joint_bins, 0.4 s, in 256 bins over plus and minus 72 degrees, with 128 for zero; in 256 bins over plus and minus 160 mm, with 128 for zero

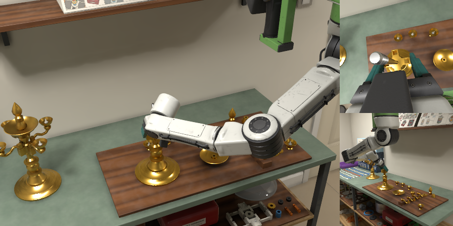R joints -112 69 93 75 -97 -53 46, 654 504 205, 62 0 -79, 0 -100 0, 72. Torso joints 597. Base. Camera -475 847 1035, 79 -28 -54, -36 -93 -4

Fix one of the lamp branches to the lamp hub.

126 128 128 130 128 127 128 216 128 128 128 128
